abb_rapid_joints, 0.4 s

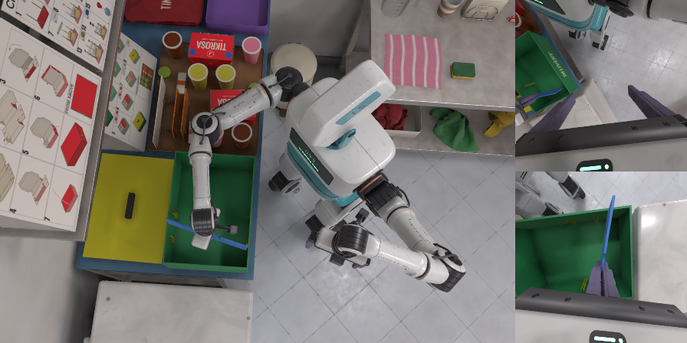R joints 94 7 -83 65 -89 99 -66, 532 -18 232, 0 1 -100, 82 57 0, 3. L joints 161 52 -113 101 -41 115 -98, 298 273 494, 0 0 -100, -50 87 0, 128. Torso joints 395. Base. Camera 594 260 1836, -19 -22 -96, -80 60 3
T_ROB_R: MoveAbsJ [94.1,7.3,-82.6,65.1,-89.3,98.7,-66.3], vmax, fine, tool0;
T_ROB_R: g_MoveTo 3.3;
T_ROB_L: MoveAbsJ [161.0,51.8,-113.3,101.4,-41.0,115.2,-98.0], vmax, fine, tool0;
T_ROB_L: g_MoveTo 128.0;
Set_torso [394.6];
Set_base [0.0,0.0,0.0];

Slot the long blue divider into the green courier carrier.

T_ROB_R: MoveAbsJ [91.0,8.2,-84.4,67.3,-91.5,95.5,-68.0], vmax, fine, tool0;
T_ROB_R: g_MoveTo 0.0;
